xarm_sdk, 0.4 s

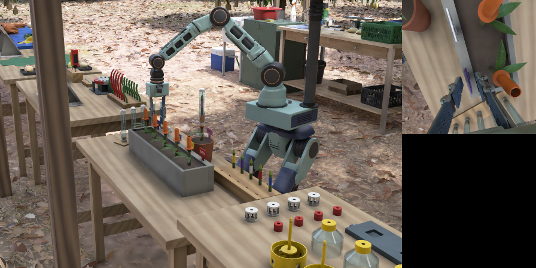R 442 -352 858, 0 0 -100, 97 -26 0, 32. Camera 1863 1502 1550, -64 -70 -31, -74 67 1
arm.set_servo_cartesian([442.0, -352.1, 858.2, 180.0, -0.1, 75.1])
arm.set_gripper_position(197)

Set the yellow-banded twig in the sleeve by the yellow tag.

arm.set_servo_cartesian([440.4, -334.5, 913.9, 180.0, -0.1, 75.1])
